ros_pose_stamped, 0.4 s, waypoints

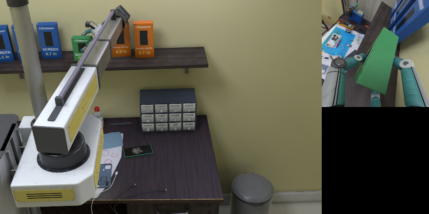R -2 872 523, -76 2 -65, 6 100 -4, 36, tips 0 -33 147, 19 12 145, -19 12 144. Camera 343 -998 1407, 1 83 -56, 100 -3 -2
pose: {position: {x: -0.0021, y: 0.8721, z: 0.5229}, orientation: {x: -0.034, y: -0.907, z: 0.003, w: 0.420}}
gripper: {position: 0.0363}
thumb: {thumb_x: 0.0000, thumb_y: -0.0328, thumb_z: 0.1467}
index: {index_x: 0.0195, index_y: 0.0124, index_z: 0.1446}
middle: {middle_x: -0.0193, middle_y: 0.0119, middle_z: 0.1444}

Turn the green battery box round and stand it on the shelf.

pose: {position: {x: -0.0024, y: 0.8727, z: 0.4998}, orientation: {x: -0.035, y: -0.907, z: 0.003, w: 0.420}}
gripper: {position: 0.0211}
thumb: {thumb_x: 0.0000, thumb_y: -0.0159, thumb_z: 0.1407}
index: {index_x: 0.0192, index_y: 0.0013, index_z: 0.1424}
middle: {middle_x: -0.0189, middle_y: 0.0024, middle_z: 0.1423}
